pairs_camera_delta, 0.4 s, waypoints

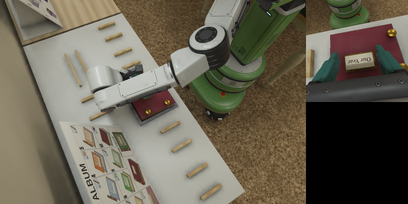R -35 -66 795, 56 1 83, 49 80 -35, 80. Base. Camera 773, 6 -43 -90

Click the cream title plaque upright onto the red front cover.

position x=+1 y=-7 z=-17 grip=+14 | base forward=+0 left=+0 turn_left=+0.0
